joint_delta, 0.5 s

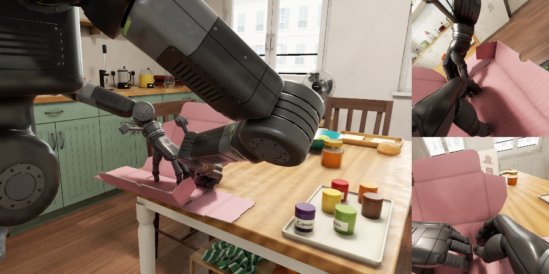R joints 44 34 -88 95 -10 -40 137, 475 -27 43, 22 67 -71, 95 -30 0, 11, tips 15 33 124, 21 60 125, 4 60 125, -13 61 121, -27 63 109. L joints 58 31 -90 79 94 -39 -50, 437 53 16, 1 -1 -100, -9 100 -1, 76, tips 15 -2 124, 21 -92 125, 4 -93 125, -12 -93 122, -27 -93 108. Torso joints 352. Base. Camera -186 -553 353, 78 58 -22, 60 -80 1

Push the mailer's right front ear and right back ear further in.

R591567464556599541453501t500500500i500501501m500501501r500500500 L490498499489503503489503t502501501i500500500m500497501r500500500l500499499 B500500500
